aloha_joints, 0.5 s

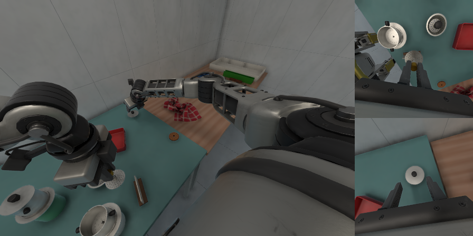R joints 72 31 -85 66 -123 48 36, 668 -191 84, 59 9 -80, 15 -99 0, 58. L joints 96 18 -92 118 -85 88 160, 308 9 198, 1 1 -100, 87 -50 0, 14. Torso joints 483. Base. Camera 104 -52 510, 56 -45 -70, -63 -78 0
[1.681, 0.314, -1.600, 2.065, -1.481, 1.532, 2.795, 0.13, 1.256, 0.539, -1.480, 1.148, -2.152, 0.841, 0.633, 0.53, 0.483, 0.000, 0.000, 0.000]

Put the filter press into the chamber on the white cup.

[1.694, 0.387, -1.589, 2.163, -1.457, 1.542, 2.887, 0.07, 1.256, 0.539, -1.481, 1.148, -2.153, 0.842, 0.634, 0.53, 0.483, 0.000, 0.000, 0.000]
